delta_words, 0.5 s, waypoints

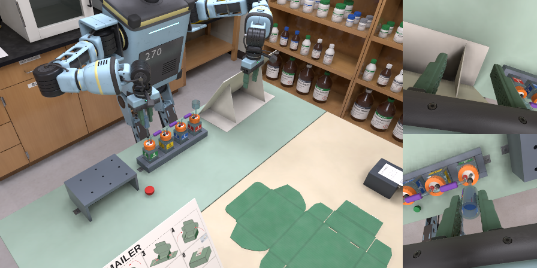R -199 804 1011, 0 100 0, -78 0 -63, 24. L 227 782 1262, 0 100 0, -62 0 -78, 62. Base. Camera 1044, 1 65 76, 100 -2 0

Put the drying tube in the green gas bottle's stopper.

R left 3 down 13 away 1 tipaway 0 close 24 L right 0 B500500500
